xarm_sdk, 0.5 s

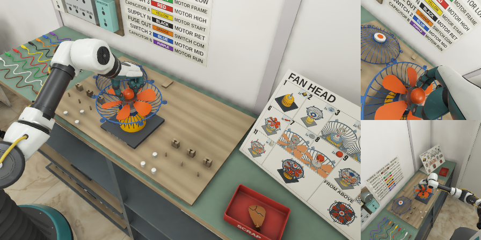R 489 -460 164, -1 -1 -100, 99 -16 -1, 39, tips 16 20 124, 24 74 126, 6 74 125, -10 40 66, -21 39 59. Base. Camera -35 -890 731, 62 29 -72, 44 -90 1
arm.set_servo_cartesian([489.3, -459.9, 163.6, -179.6, 0.8, 80.7])
arm.set_gripper_position(343)
arm.move_thumb(15.6, 20.3, 124.4)
arm.move_index(23.9, 74.2, 125.6)
arm.move_middle(6.2, 73.7, 125.5)
arm.move_ring(-9.9, 40.0, 65.7)
arm.move_little(-21.3, 38.7, 59.4)
base.move(0.0, 0.0, 0.0)

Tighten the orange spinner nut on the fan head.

arm.set_servo_cartesian([489.5, -460.8, 163.7, -180.0, -0.2, 131.2])
arm.set_gripper_position(291)
arm.move_thumb(14.6, 25.3, 124.4)
arm.move_index(23.9, 68.2, 125.6)
arm.move_middle(6.2, 68.7, 125.5)
arm.move_ring(-9.9, 40.1, 65.0)
arm.move_little(-21.1, 38.8, 59.5)
